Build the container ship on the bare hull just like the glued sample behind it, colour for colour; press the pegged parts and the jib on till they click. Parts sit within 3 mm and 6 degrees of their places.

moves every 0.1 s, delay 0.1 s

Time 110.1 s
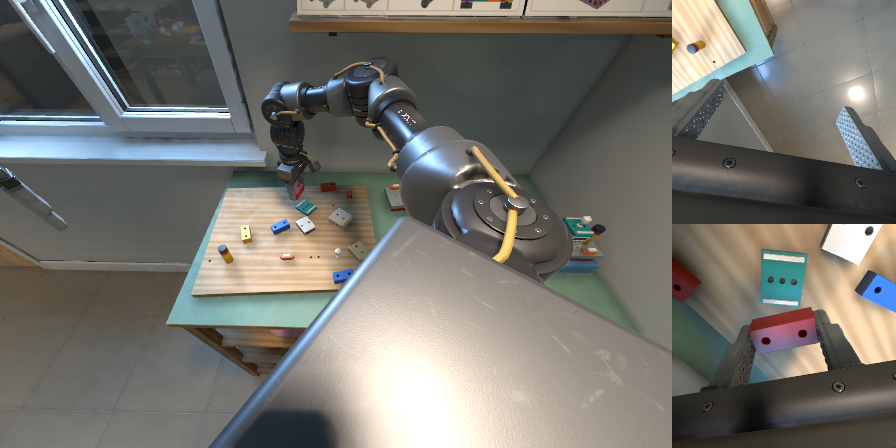C551 R473644404500600501466501406055e520554378 L400565292500600500438500421110e420476227 E448550

R582490508499491499500
R580489508500490499500
R581489508500490499500
R580490508500489500500
R580489509499489500500
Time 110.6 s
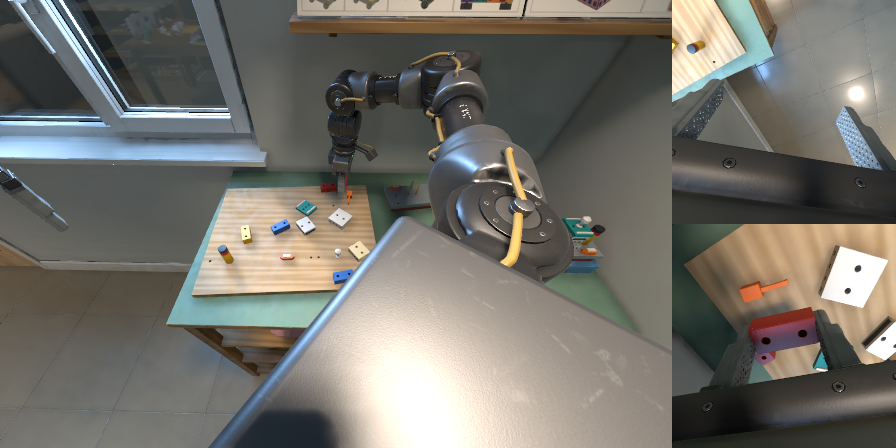C551 R510640408500600500481500402055e555551378 L400565292500600500438500421110e420475227 E448550

R581489509500490500500
R580489509500490499500
R580491508500490499500
R580493508500490499500
R580496508500491500500
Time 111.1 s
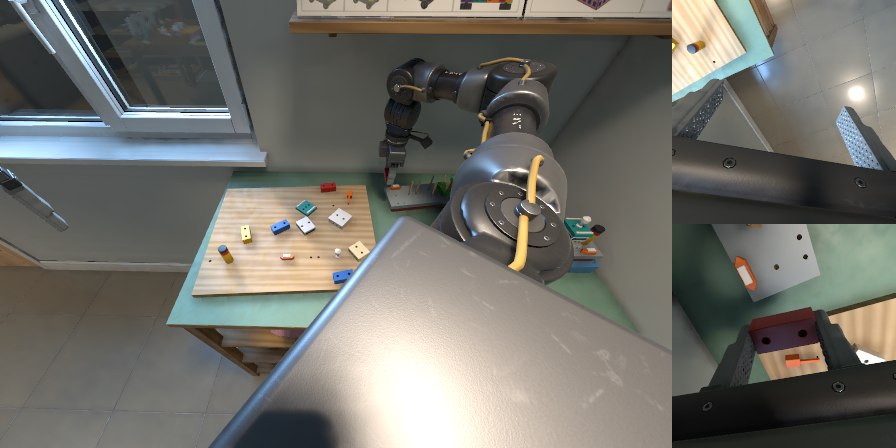C551 R548635412500600500498500400055e582551368 L400565292500600500438500421110e420475227 E448550

R580498509501492500500
R580500509500493499500
R577501509500494499500
R567502508500495499500
R552503506501496499500
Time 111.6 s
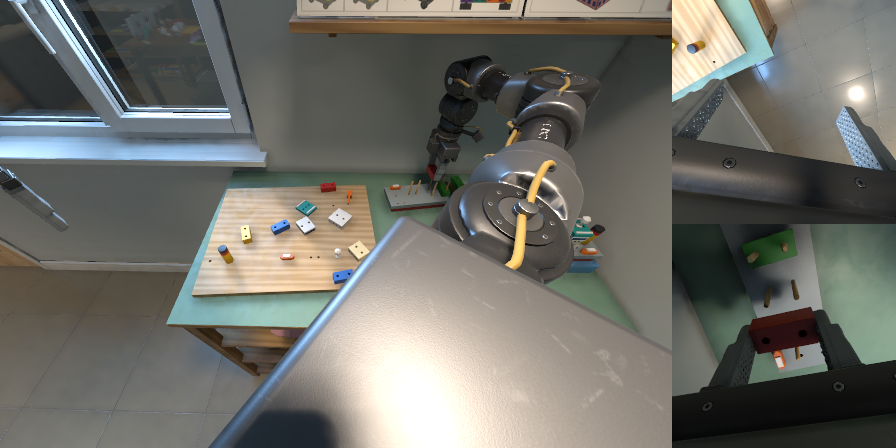C551 R585634416499600499510499401055e595553360 L400565292500600500438500421110e419475227 E448550

R533503505
R516502503
hold
hold
hold
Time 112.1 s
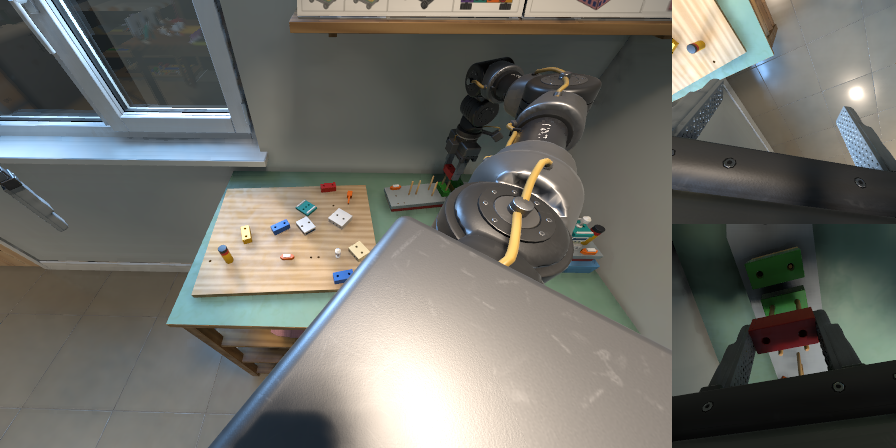C551 R597636418500600500513500401055e595553359 L400565292500600500438500421110e420475227 E448550

hold
hold
R499500499
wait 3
R500505499
R500511499
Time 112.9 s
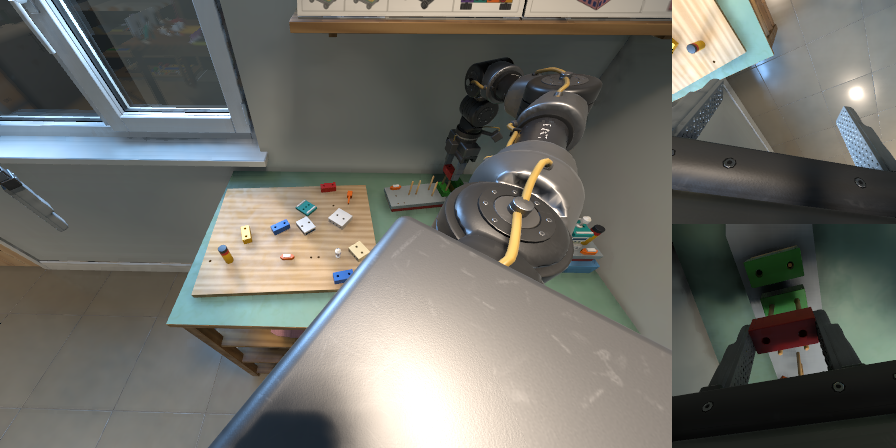C551 R596636418500600500513500401055e596553359 L400565292500600500438500421110e420475227 E448550

R500513499
R500513500
R500517500
R500523500
R500524499
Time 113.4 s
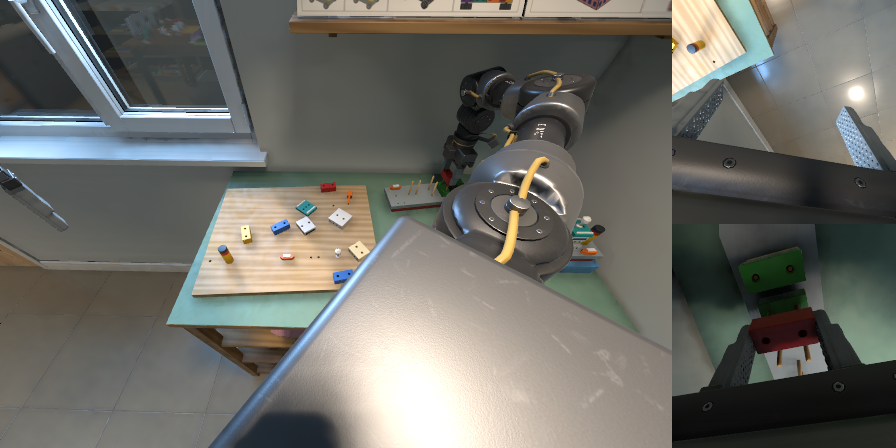C551 R596642418500600500513500401055e595554360 L400565292500600500438500421110e420475227 E448550

R499519500
R500511499
hold
hold
hold
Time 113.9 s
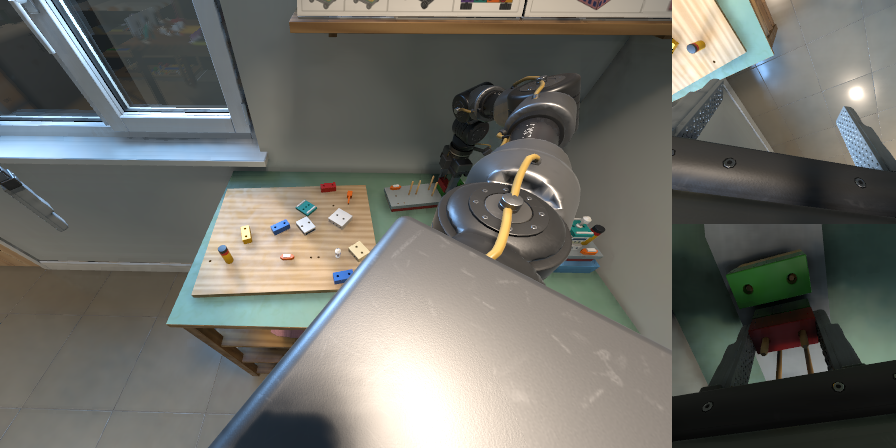C551 R596649417500600500513500401055e593554361 L400565292500600500438500421110e420475227 E448550

R500500500
R500500500500500500521
hold
hold
hold
hold
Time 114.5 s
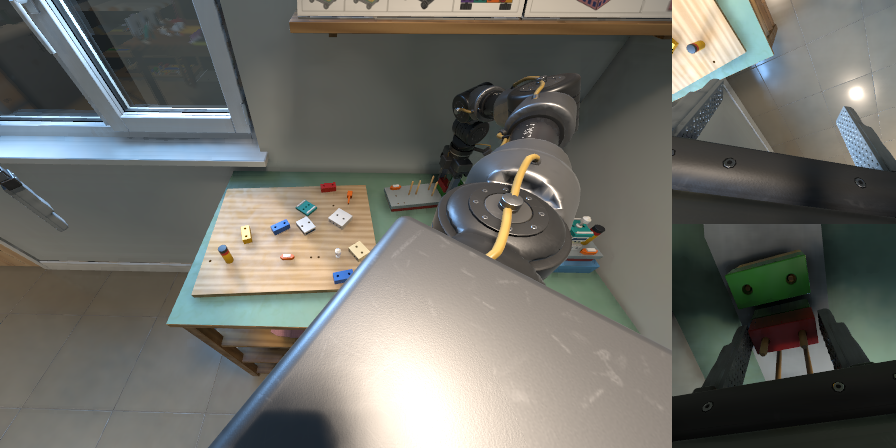C551 R596650418500600500513500401070e593555361 L400565292500600500438500421110e420475227 E448550

hold
R499493500
R499481500
R497470498500499500500
R492464495500497500500
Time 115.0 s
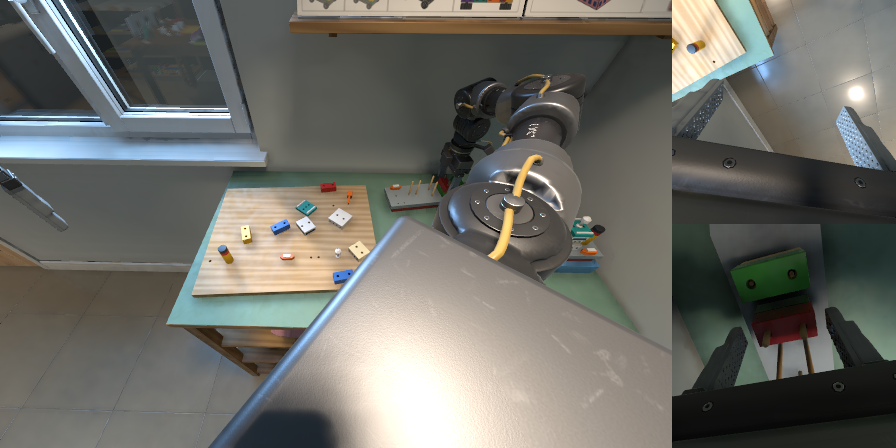C551 R596647418500600500513500401076e594554361 L400565292500600500438500421110e420475227 E448550

R478468489501493502500
R461478480502489504500e521493482 Le500501500
R445489471502482506500e523489480
R434495463503477507500e520486481
R428497457503472507500
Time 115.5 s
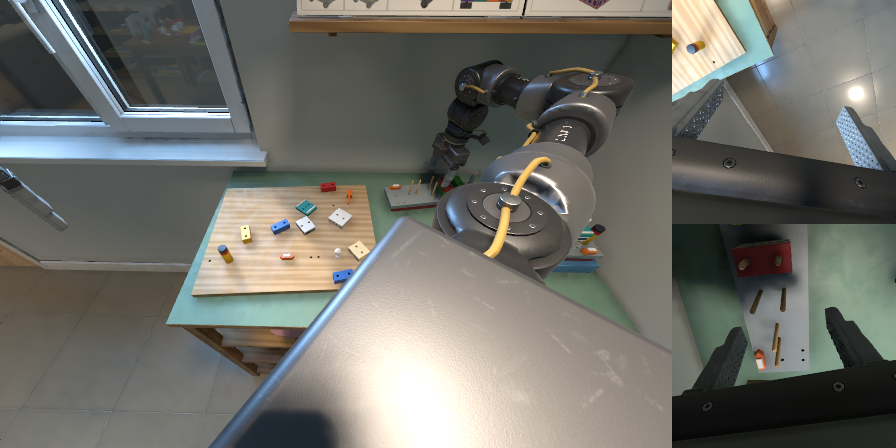C551 R581634410495600503529504405076e602551354 L400565292500600500438500421110e420475227 E448550

R428499453502468505500
R431503451501466502500
R434508448501464501500
R436511446501463500500
R438512443501462501500
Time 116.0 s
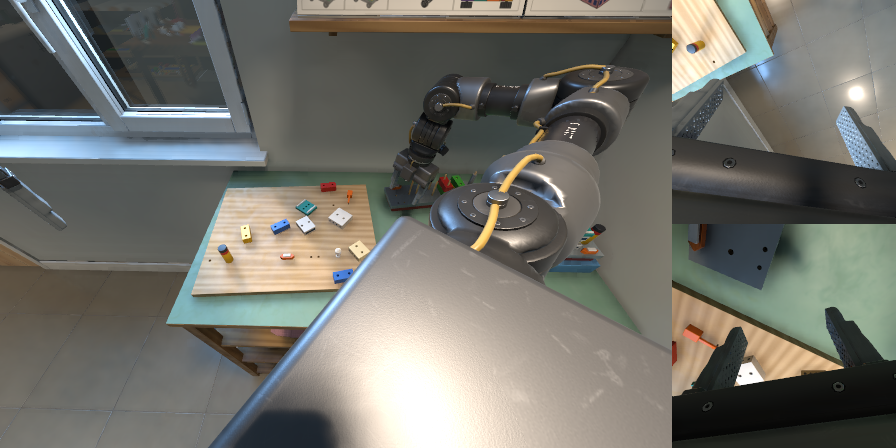C551 R549635388489599502573509432076e604548352 L400565292500600500438500421110e420475227 E448550

R442513441501463500500
R445513438501464498500
R447514436501465496500
R450515435501467495500e430520541
R454516436501471494500e413520540
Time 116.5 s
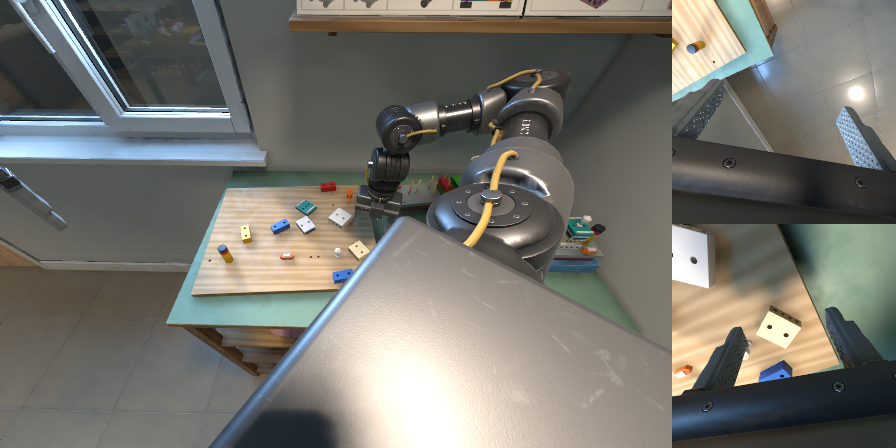C550 R523641361493600499598507484076e588553365 L400565292500600500438500421110e420475227 E448550

R458516437502474494500e397512538
R465516444501480496500e397508525
R475515457501486497500e413502515
R485512474500493499500e445500505
R494507488500497500500
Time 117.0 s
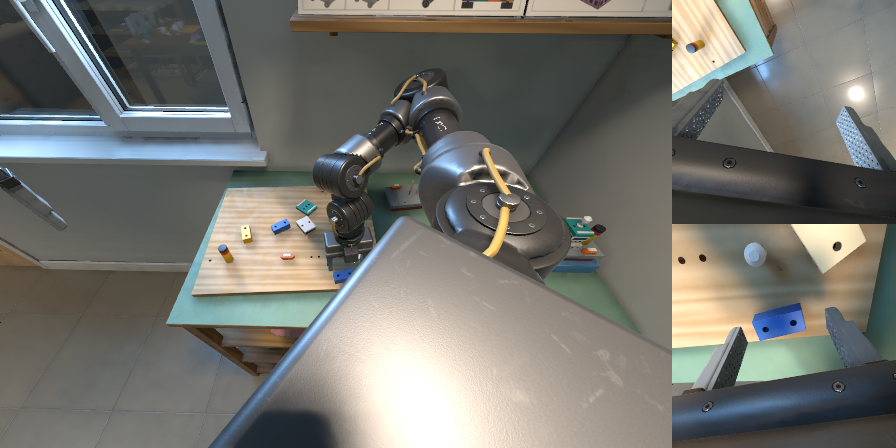C551 R507649336500600500598500518076e546559379 L400565292500600500438500421110e420475227 E448550

hold
hold
hold
R499510499500499500500
R499520498
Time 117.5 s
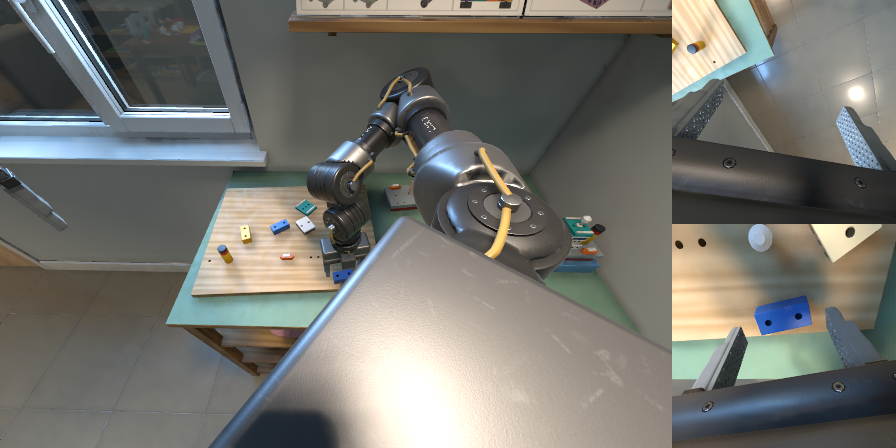C551 R506650334500600500598500519076e538559379 L400565292500600500438500421110e420475227 E448550

R500525498
R500520499
R501512500
hold
hold
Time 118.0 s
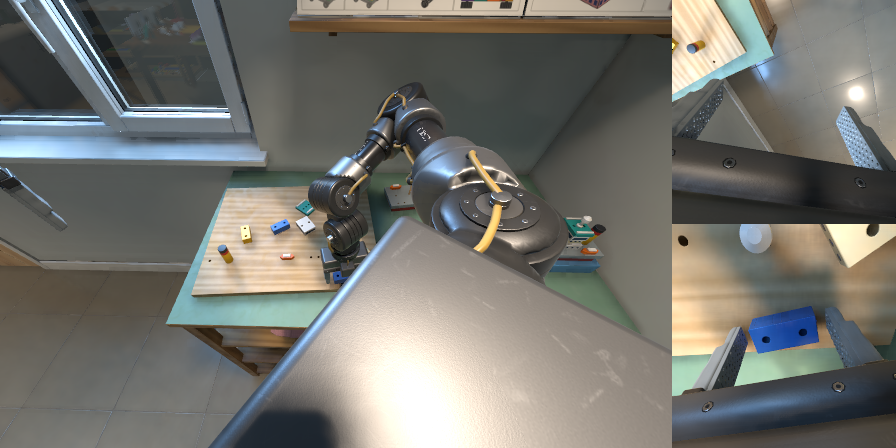C551 R506659334500600500598500520076e538566379 L400565292500600500438500421110e420475227 E448550

hold
R499500500500500500473
R500500500
hold
hold
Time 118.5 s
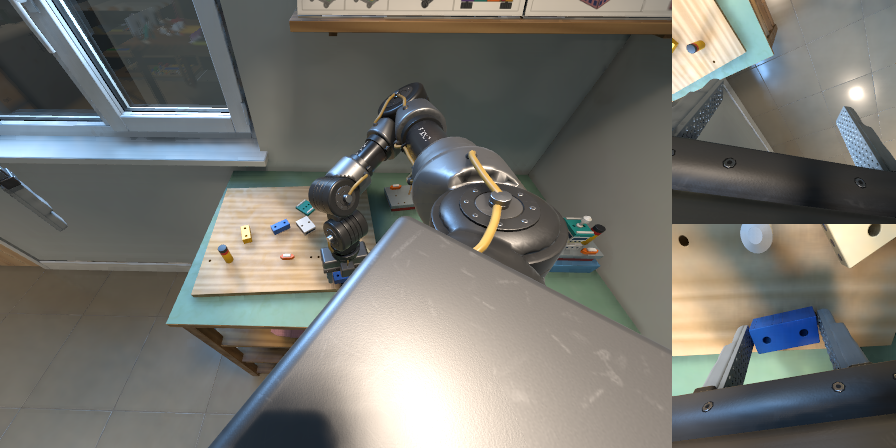C551 R506659334500600500598500520056e539566379 L400565292500600500438500421110e420475227 E448550

hold
hold
R500493500500500500494
R500482501
R501470507500502500500
R505463518500506500500e521464501
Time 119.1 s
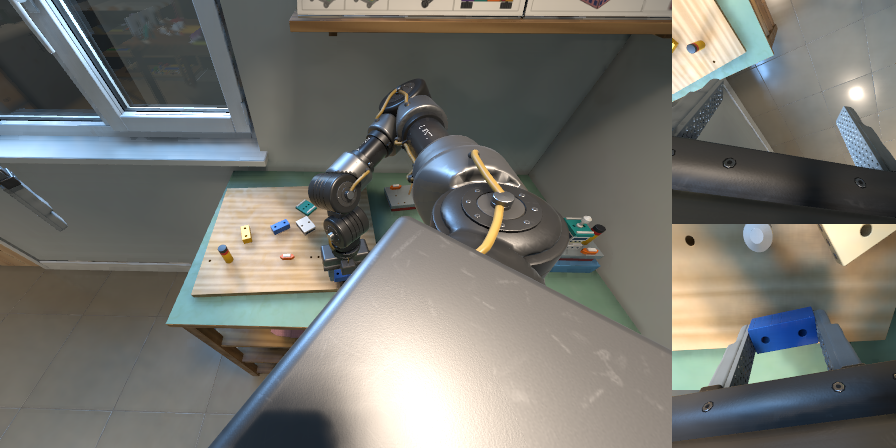C551 R506655334500600500598500520055e539564379 L400565292500600500438500421110e420475227 E448550

R511465535500512499500e544462499
R518474553500517499500e566470493
R526484567499522500500e577485484 Le502499500
R532489573500526500500
R537490572500530500500
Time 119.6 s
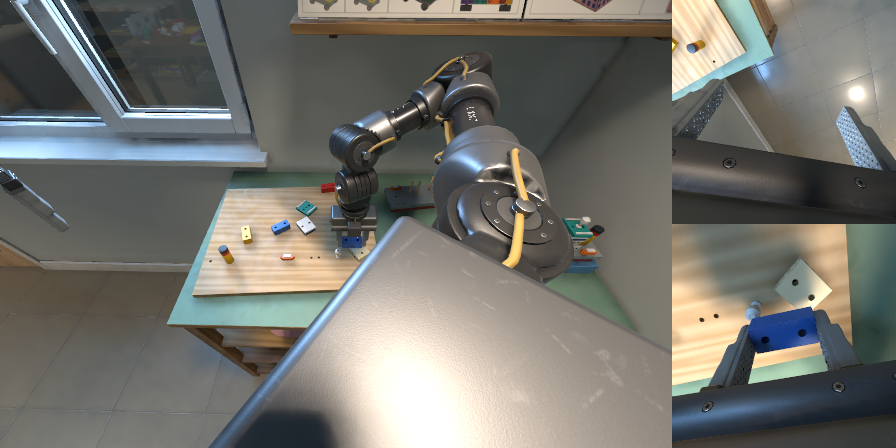C550 R513643355500600499600500496055e561551377 L400565292500600500438500421110e420475227 E448550

R541488569501532500500
R545488566501533500500
R550488563501534499500
R555488560501535499500
R560489555501535499500
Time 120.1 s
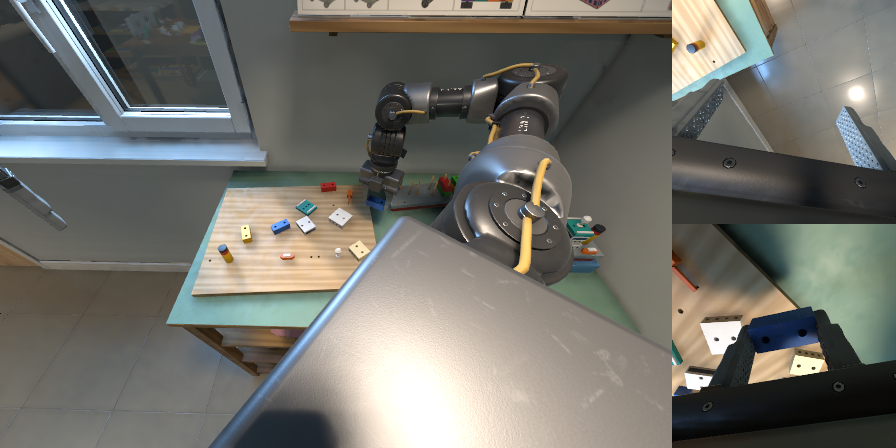C550 R534637386499600499584500446055e586552366 L400565292500600500438500421110e420475227 E448550

R565491550501535499500
R568493545501534499500
R571495540501533499500
R573497535501530499500
R575499530501527498500e506493496 Le500500501
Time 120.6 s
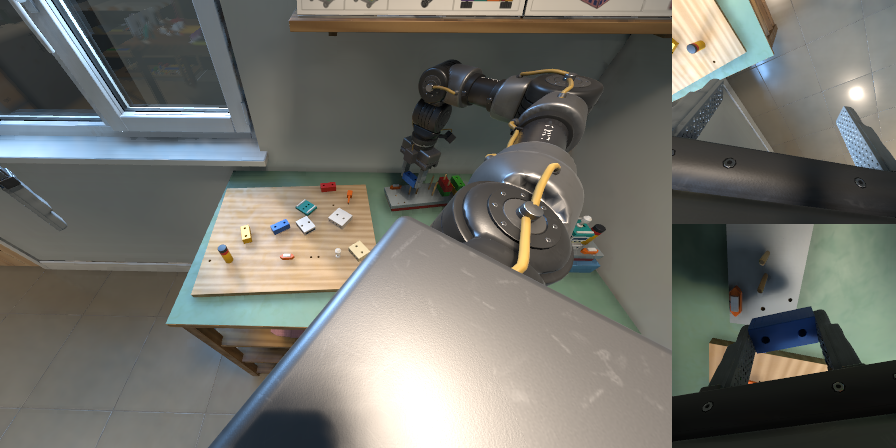C551 R564634408498600499544500410055e596553359 L400565292500600500438500421110e420475227 E448550

R574501525501523498500e502490498
R566502519501519498500
R550504513501513499500
R531504508500507498500
R514503504
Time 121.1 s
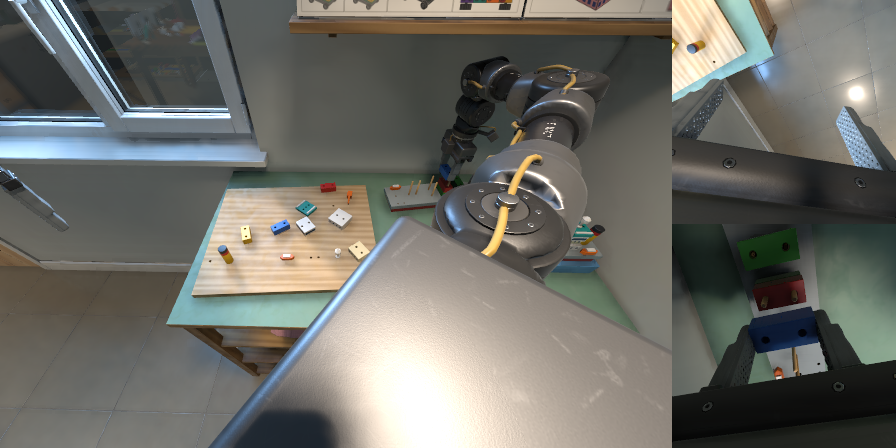C551 R594635417499600500514500401055e597551358 L400565292500600500438500421110e420475227 E448550

hold
hold
R500499500501500500500
hold
hold
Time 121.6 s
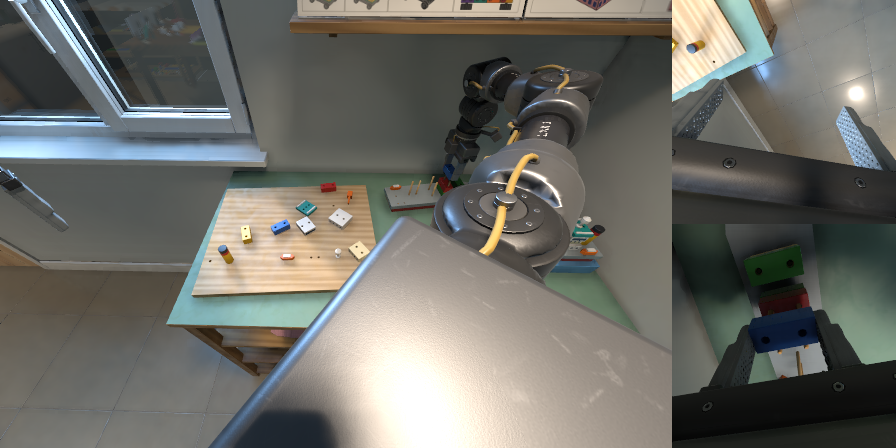C551 R596636418500600500513500401055e595552359 L400565292500600500438500421110e420475227 E448550

R499506499
R499513499499500500500
R499515499
R500513500
R500513500
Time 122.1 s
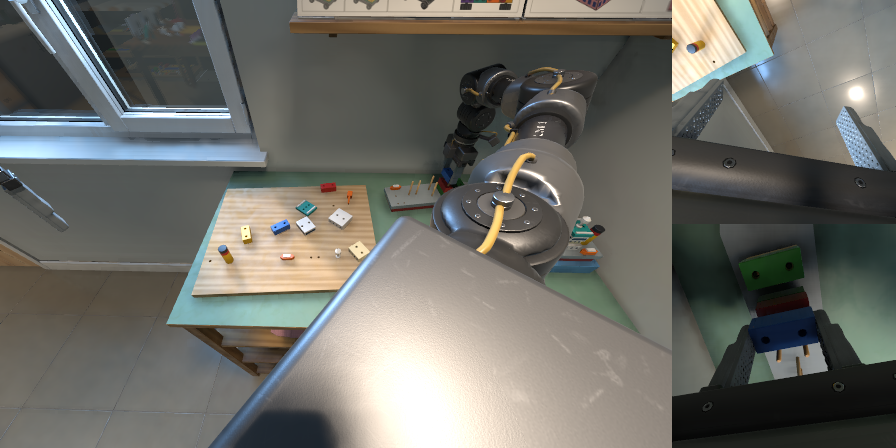C551 R596640418500600499513499401055e595552360 L400565292500600500438500421110e420475227 E448550

R500514499
R500510499
hold
hold
hold
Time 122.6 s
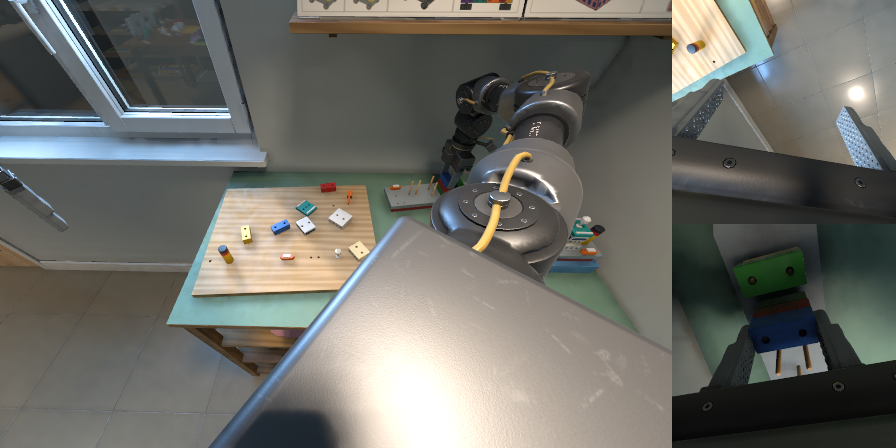C551 R596644418500600500513500401055e594553361 L400565292500600500438500421110e420475227 E448550

R500500500500500500515
hold
hold
hold
R500498499
R499488499
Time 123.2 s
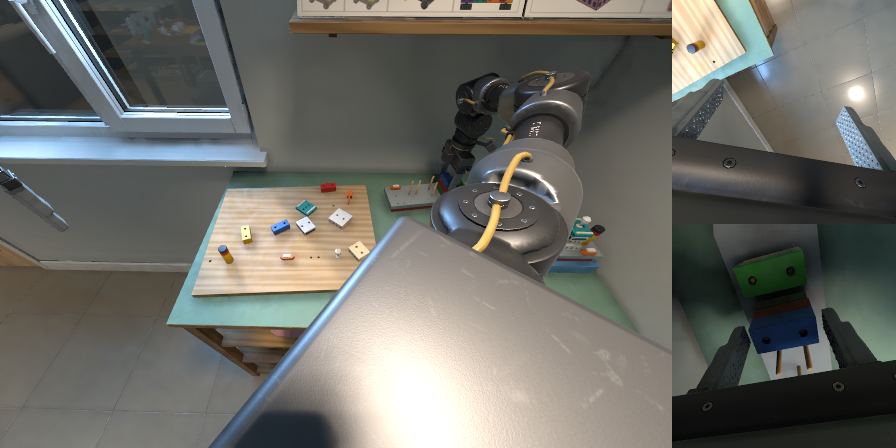C551 R596644417500600500513500401070e594553360 L400565292500600500438500421110e420475227 E448550

R496478499
R486474496501502501500
R472478492501504502500
R452486487501508505500e513492489
R435493483501511508500e510492491
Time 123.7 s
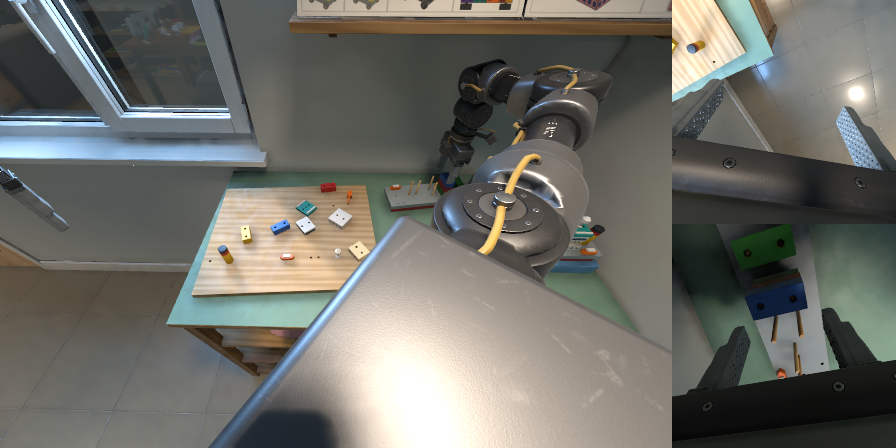C551 R589635416499600501510501400070e597551358 L400565292500600500438500421110e420475227 E448550

R425499479500514508500
R420501477499516507500
R420503477497518505500
R421506477496520503500
R422508478495521502500
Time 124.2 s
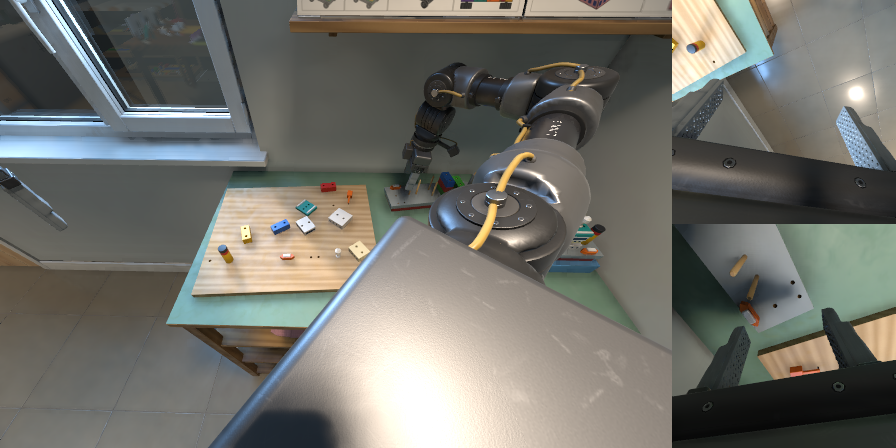C551 R558635407490599502488501401070e598550357 L400565292500600500438500421110e420475227 E448550

R422510478495521501500
R422510477495521501500
R422511477495522500500
R423511477495522500500e447510526
R423511477495521499500e439511525
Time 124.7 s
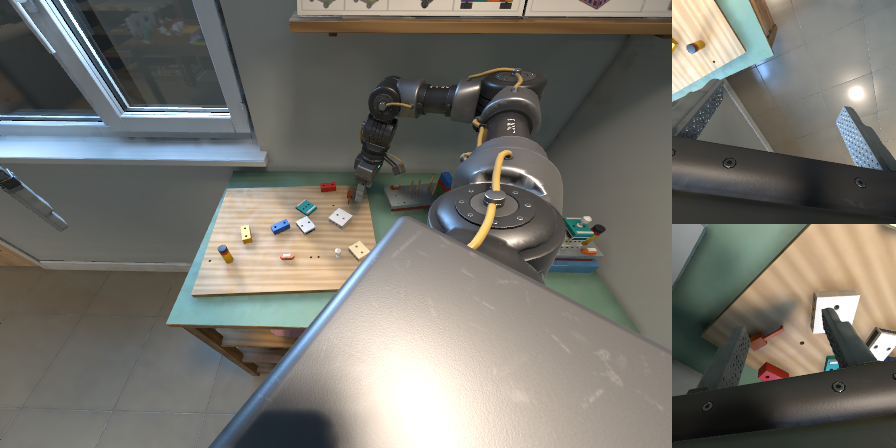C551 R519640396489599498452493413070e581555369 L400565292500600500438500421110e420475227 E448550

R424511478496520498500e433512522
R424513477497520496500e425507519
R424514477499519494500e417502514
R424514479501518493500e410497508
R427513480502515493500e412501500
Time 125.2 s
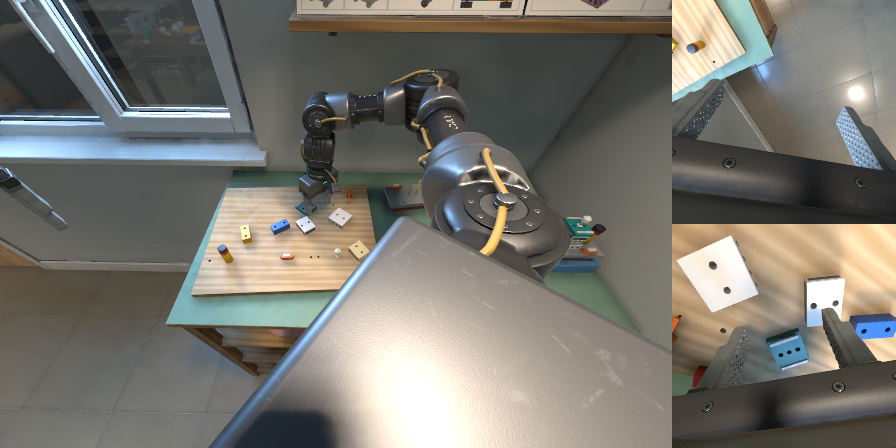C551 R483646386494600497426493433070e548559379 L400565292500600500438500421110e420475227 E448550

R433513481503513495500e418498494
R445509484502509497500e435498491
R461505489501506499500
R480502494
R493502497
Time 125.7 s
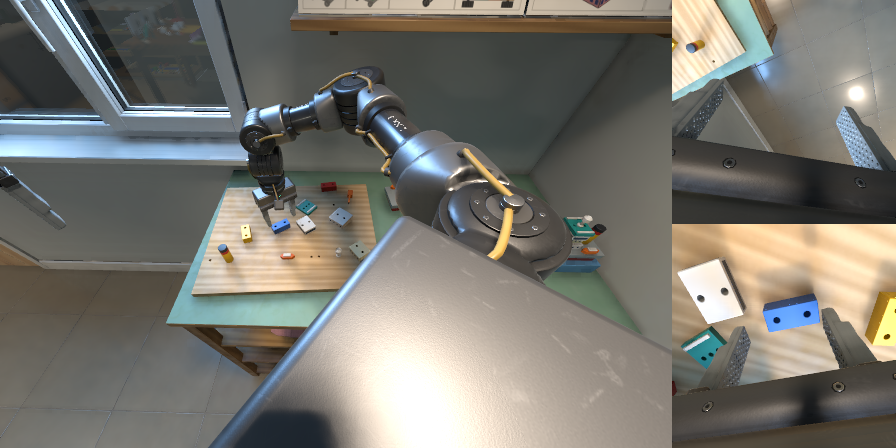C550 R457650379501600500416500446070e514557377 L400564292500600500438500421110e421475227 E448550

hold
R500500500
hold
R500505500
R500515500
